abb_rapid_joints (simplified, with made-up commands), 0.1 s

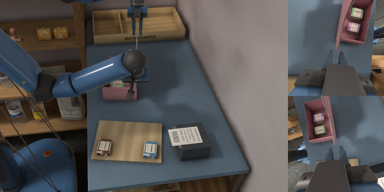R joints 10 23 91 33 -108 -74, 582 -189 171, 13 50 -86, 97 -25 1, 22. L joints 4 49 48 23 -103 -104, 675 173 171, -9 -38 -92, -97 24 0, 22. Torso joints 804. Base. Camera 388 -1003 902, 19 69 -69, 97 -25 2
T_ROB_R: MoveAbsJ [10.1,22.7,91.3,32.6,-107.9,-73.7], v10, fine, tool0;
T_ROB_R: g_MoveTo 21.8;
T_ROB_L: MoveAbsJ [4.0,48.9,47.6,22.6,-102.9,-104.2], v10, fine, tool0;
T_ROB_L: g_MoveTo 21.5;
Set_torso [804.1];
Set_base [0.0,0.0,0.0];

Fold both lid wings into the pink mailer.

T_ROB_R: MoveAbsJ [7.8,22.7,90.6,32.1,-106.2,-72.2], v150, fine, tool0;
T_ROB_L: MoveAbsJ [2.2,47.6,49.6,22.8,-102.9,-102.5], v150, fine, tool0;
Set_base [0.1,0.1,0.0];
